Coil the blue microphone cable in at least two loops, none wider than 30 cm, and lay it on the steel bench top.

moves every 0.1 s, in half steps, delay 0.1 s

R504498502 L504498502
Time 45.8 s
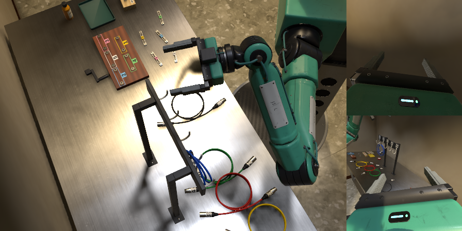C564 R505762532458512410416457533110e537842612 L483719389402512486515509402110e572782348

L504500500503498501500
L508506497507496500494
L514516492517490501500
L520526483525484503489
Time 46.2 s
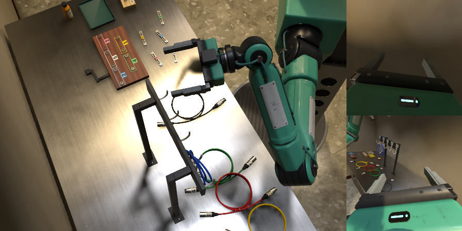C564 R505761532458512410416457533110e537842612 L484720388402513484517514402104e571783348

L526536477534480502500
L530542472540476501494
L531546471543474501500
L531548471546472502493
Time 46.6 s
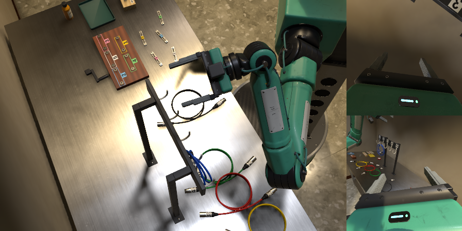C564 R505762532458512410416457533110e537842612 L489729382405516473531540414092e566793349

L531548471545472500500
L533548470545472500494
L533550470545474500500
L531550471546474502494e486536511
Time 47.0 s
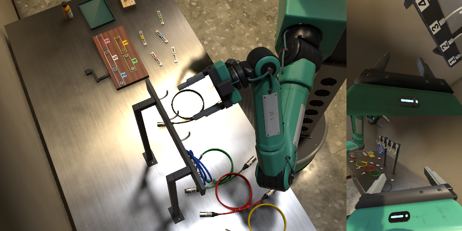C564 R505762532458512410416457533110e537842612 L495741376411527462545567441079e560803351

L529544475542474502500e502526503
L528538480535478499500e522516493
L524534482531482500494e542504488
L523534484531482500500e554498485
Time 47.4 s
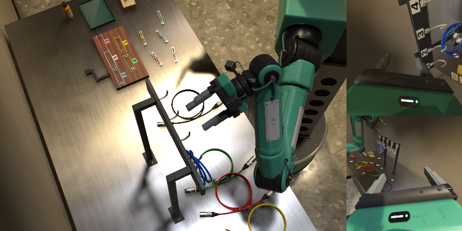C564 R505762532458512410416457533110e537842612 L501751370418538457552581472067e560810352

L524534485532482502500e549502488
L524532485532482502493e546504490
L523538484533480501500e547506492
L525540480538478500500e550506493
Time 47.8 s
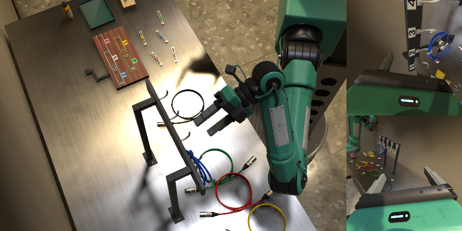C564 R505761532458512410416457533110e537842612 L506759366424547456552585500060e571811349

L528544478540476501494e555510494
L531548478543476501500e557514497
L531550478545474500494e549520500
L531550478545474500500e544524503
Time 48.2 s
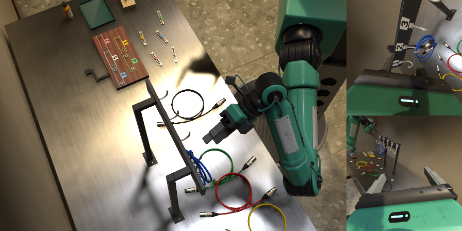C564 R505761532458512410416457533110e537842612 L512769360431560459548580536048e583814348

L530546479543476501495e541526505
L526540481539478502500e541524505
L520530487529484501500e534514505
L515520493519490500500e525506503
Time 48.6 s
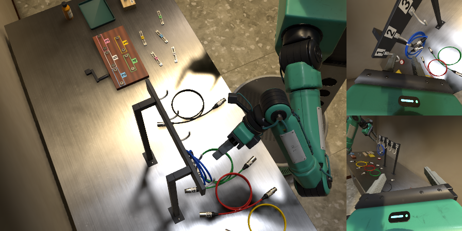C564 R505761532458512410416457533110e537842612 L517780356436570468537565566043e592819350

L511510498510494501500e515502502
hold
L501498502500500500500
L501498502
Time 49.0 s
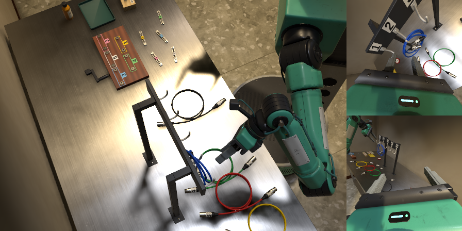C564 R505762532458512410416457533110e537842612 L519782355437572470535560572043e596821350

hold
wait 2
L505494504
hold
hold
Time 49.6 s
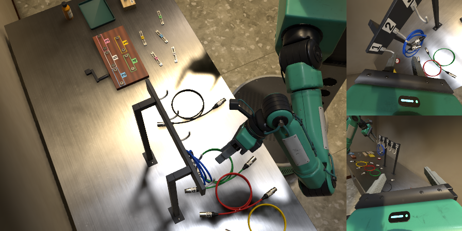C564 R505762532458512410416457533110e537842612 L519781355437572470535560572043e596820350

L504498502
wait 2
L500500500
L496506498e514494500
L490516495e524494501
L482524490e527498502
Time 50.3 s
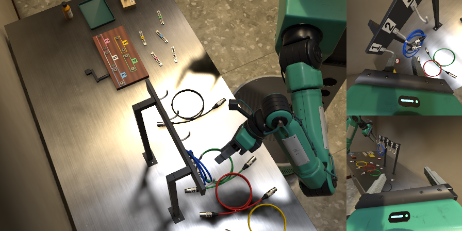C564 R505762532458512410416457533110e537842612 L518782355437572470535560572043e597820350

L473534486
L466540483
L466542483500500500500
L469540484
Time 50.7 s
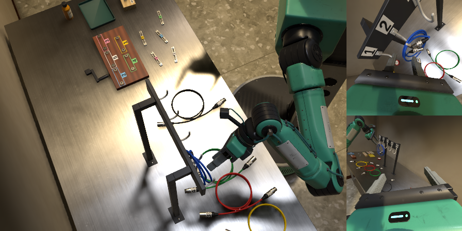C564 R505762532458512410416457533110e537842612 L512790351437572470535560572043e602821351

L473534486e496512505
L476526489
L484518493
L493512497
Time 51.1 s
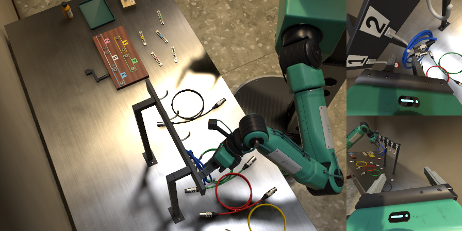C564 R505761532458512410416457533110e537842612 L505798348438572470535560572043e603823352

L499502498
L500498500
L501498502
L504498502500500500460
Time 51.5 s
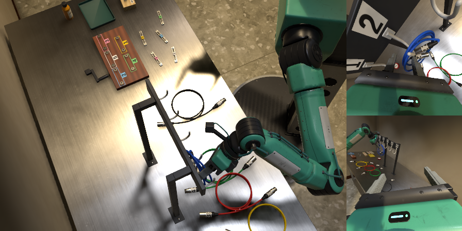C564 R505761532458512410416457533110e537842612 L503800347437572470535560572043e603824352

L504498502500500500460
L504496502500500500460
L504496502500500500480
hold
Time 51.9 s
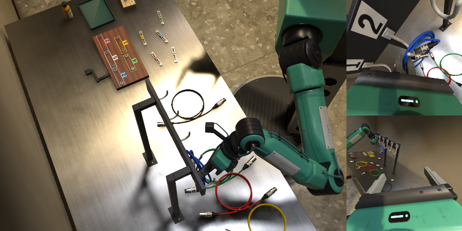C564 R505762532458512410416457533110e537842612 L503800347438572470535560572007e603824352

L501498502
hold
hold
L504498502
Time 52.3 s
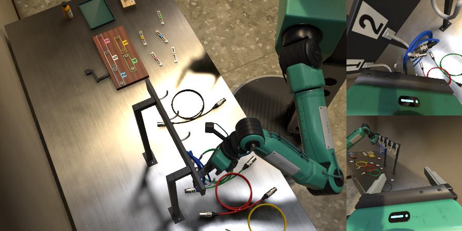C564 R505762532458512410416457533110e537842612 L503800347438572470535560572006e603824352

hold
hold
hold
hold
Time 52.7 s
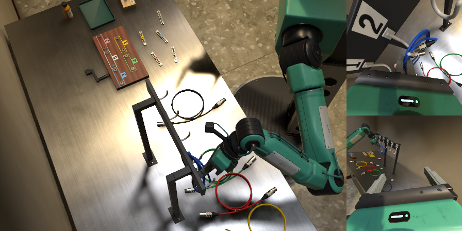C564 R505762532458512410416457533110e537842612 L503800347437572470535560572006e603824352

hold
L504492502
L505484504
L506472506
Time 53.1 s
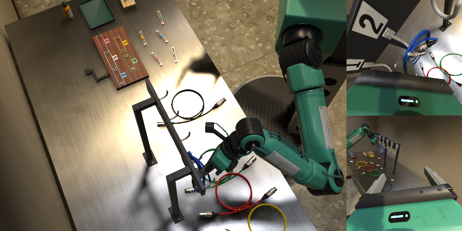C564 R505762532458512410416457533110e537842612 L503799347438572470535560572006e603824352

L509462506
L514452508
L518450510
L532460518
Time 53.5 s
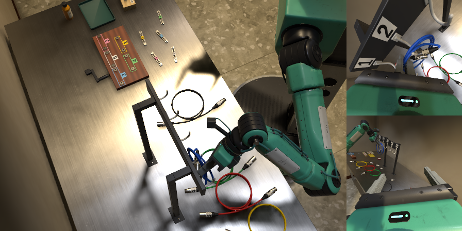C564 R505762532458512410416457533110e537842612 L505792348438572470535560572006e599821350

L550476523e510502501
L560486529
L563492529e525510506
L556494526e531504504
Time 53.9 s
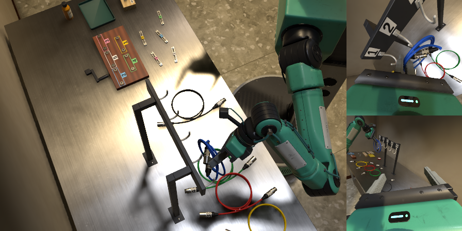C564 R505762532458512410416457533110e537842612 L514787352437572470535560572006e600821351

L546496521e524502504
L531496516e511504503
L519496512
L510498505
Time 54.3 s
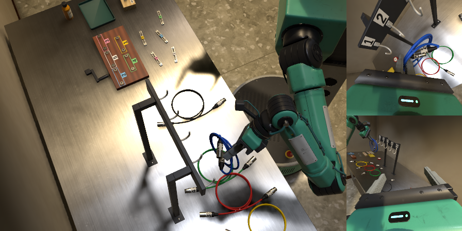C564 R505761532458512410416457533110e537842612 L523786357437572470535560572006e605823352

hold
hold
L504496502
hold
